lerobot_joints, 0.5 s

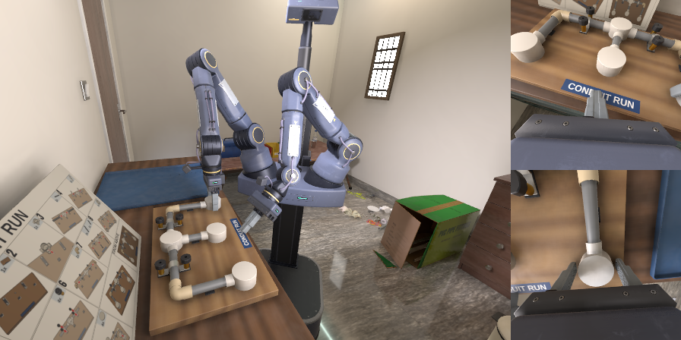R joints 28 21 16 133 -50 33 -93, 312 -273 38, 0 0 -100, -83 -56 0, 73. L joints -65 66 -36 119 -23 -36 33, 435 -112 35, 54 -51 -67, -67 -74 2, 0. Torso joints 533. Base. Camera 1032 40 478, -91 -19 -36, -22 97 4
{"right_j1.pos": 28.0, "right_j2.pos": 20.7, "right_j3.pos": 16.1, "right_j4.pos": 132.6, "right_j5.pos": -50.5, "right_j6.pos": 33.2, "right_j7.pos": -93.2, "right_grip.pos": 67, "left_j1.pos": -65.1, "left_j2.pos": 65.7, "left_j3.pos": -36.1, "left_j4.pos": 119.3, "left_j5.pos": -23.0, "left_j6.pos": -36.3, "left_j7.pos": 32.8, "left_grip.pos": 0, "t1.pos": 533.3, "forward.pos": 0.0, "left.pos": 0.0, "turn_left.pos": 0.0}

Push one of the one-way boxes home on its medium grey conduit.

{"right_j1.pos": 27.9, "right_j2.pos": 20.6, "right_j3.pos": 16.3, "right_j4.pos": 132.4, "right_j5.pos": -50.0, "right_j6.pos": 33.8, "right_j7.pos": -93.4, "right_grip.pos": 45, "left_j1.pos": -64.1, "left_j2.pos": 67.1, "left_j3.pos": -35.4, "left_j4.pos": 118.4, "left_j5.pos": -23.8, "left_j6.pos": -34.6, "left_j7.pos": 33.3, "left_grip.pos": 0, "t1.pos": 532.1, "forward.pos": 0.0, "left.pos": -0.1, "turn_left.pos": 0.0}
